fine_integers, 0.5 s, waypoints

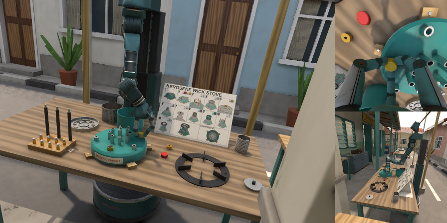R 416 244 84, 2 5 -100, 40 -92 -3, 20, tips 0 -18 150, 15 9 150, -17 10 150. Base. Camera 1309 621 595, -89 -26 -36, -32 94 12
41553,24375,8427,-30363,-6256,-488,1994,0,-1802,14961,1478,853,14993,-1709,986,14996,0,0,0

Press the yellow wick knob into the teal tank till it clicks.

41553,24382,8318,-30357,-6271,-452,2140,0,-1811,14932,1578,853,14993,-1819,1050,14950,0,0,0
